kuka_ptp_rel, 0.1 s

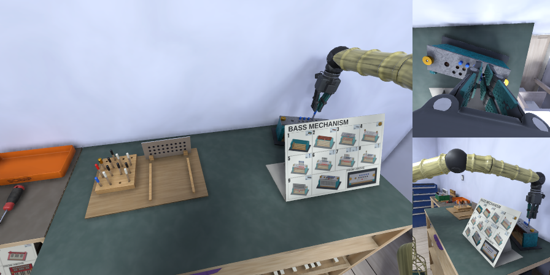R joints 112 44 43 51 -55 -79 9, 906 -621 182, -2 5 -100, -23 -97 -4, 9. Torso joints 687. Base. Head -5 41. Camera 135 -9 694, 75 -7 -65, -9 -100 0

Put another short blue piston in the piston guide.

PTP_REL {A1 -0.75, A2 0.06, A3 0.13, A4 0.12, A5 -0.10, A6 0.73, A7 0.07}
GRIP(8.1)
SET_torso({t1 0.8})
